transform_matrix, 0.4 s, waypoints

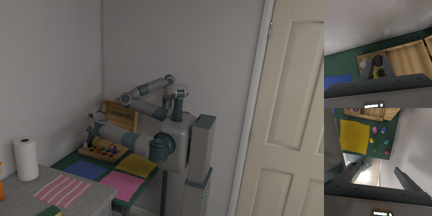R 241 -371 344, 0 0 -100, 0 -100 0, 128. L 787 -162 81, 41 -5 -91, -13 -99 0, 30. Base. Camera -364 1467 1073, 31 -89 -34, -93 -35 6
right matrix: 1.000 0.000 -0.002 0.241 0.000 -1.000 0.002 -0.371 -0.002 -0.002 -1.000 0.344; gripper: 0.128
left matrix: 0.901 -0.131 0.413 0.787 -0.120 -0.991 -0.052 -0.162 0.416 -0.002 -0.909 0.081; gripper: 0.030
base: 0.000 0.000 0.000

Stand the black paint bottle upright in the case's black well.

right matrix: 1.000 0.000 -0.001 0.241 0.000 -1.000 0.001 -0.370 -0.001 -0.001 -1.000 0.344
left matrix: 0.902 -0.125 0.414 0.787 -0.114 -0.992 -0.050 -0.162 0.417 -0.002 -0.909 0.068; gripper: 0.027
